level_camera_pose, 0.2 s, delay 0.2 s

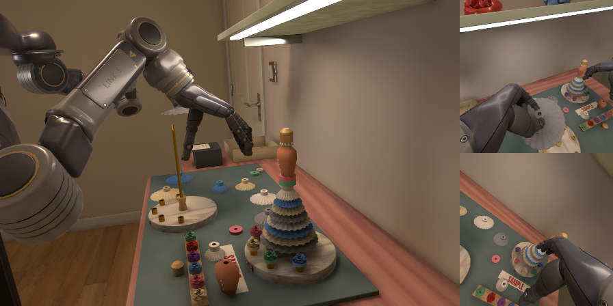R -40 166 612, 0 100 0, 98 0 19, 96, tips 15 -12 123, 21 106 124, 4 106 125, -13 107 122, -28 104 102. L -137 90 868, 8 87 -49, -99 0 -15, 7, tips 15 -32 124, 15 -62 125, 7 -45 63, -10 -42 56, -22 -42 51. Base. Camera 1245, -2 27 96, 100 7 0
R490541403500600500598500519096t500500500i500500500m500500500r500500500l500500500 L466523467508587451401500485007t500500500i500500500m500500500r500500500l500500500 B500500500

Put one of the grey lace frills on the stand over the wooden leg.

L461524453509587451402500482000t501491497i501508498m500501500r499499500l501501500
